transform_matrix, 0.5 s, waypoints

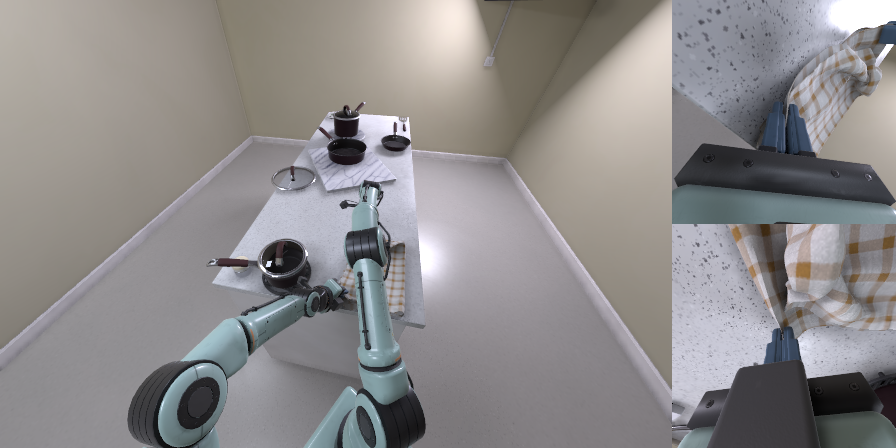R 353 -601 951, 5 3 -100, -51 86 0, 2. L 254 -368 922, 0 -70 -72, -14 -71 69, 7. Camera 10 -61 1623, 48 -54 -69, -75 -67 0
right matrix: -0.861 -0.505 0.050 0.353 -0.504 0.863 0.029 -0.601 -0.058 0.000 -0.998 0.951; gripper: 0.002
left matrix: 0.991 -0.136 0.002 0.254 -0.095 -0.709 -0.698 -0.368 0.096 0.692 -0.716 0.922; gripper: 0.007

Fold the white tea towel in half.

right matrix: -0.861 -0.506 0.050 0.354 -0.505 0.863 0.029 -0.601 -0.057 0.000 -0.998 0.946; gripper: 0.000
left matrix: 0.991 -0.136 0.004 0.253 -0.095 -0.710 -0.697 -0.357 0.098 0.690 -0.717 0.929; gripper: 0.006
